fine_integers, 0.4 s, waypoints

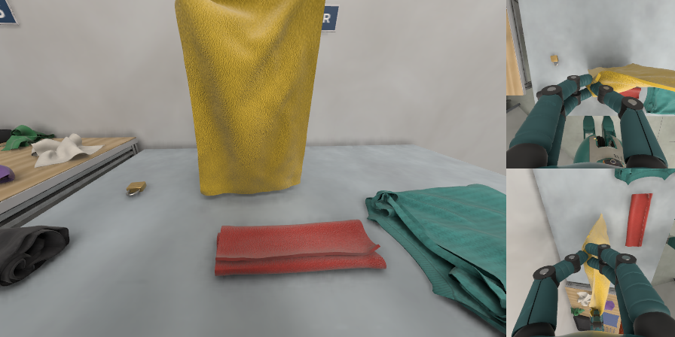R 573 -115 611, 24 3 -97, -97 -1 -24, 0, tips 0 -12 144, 12 0 146, -12 1 145. L 570 116 583, 23 1 -97, 1 -100 -1, 0, tips 0 8 146, 12 -5 147, -12 -4 147. Base. Head 0 26. Camera 201 -3 426, 90 0 -44, 0 -100 0
57250,-11450,61078,-20934,20623,-2244,0,0,-1212,14448,1152,46,14598,-1152,135,14504,57020,11638,58339,-31126,-71,-3687,0,0,842,14555,1152,-538,14692,-1151,-433,14676,0,0,0,-15,4510

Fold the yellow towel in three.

57126,-11176,61181,-20937,20625,-2289,0,0,1279,13037,1151,-1950,13432,-1152,-1598,13529,56895,11982,58413,-31169,-103,-3681,0,0,-1908,12869,1151,1702,13507,-1151,1738,13450,-1596,4376,151,-16,4510
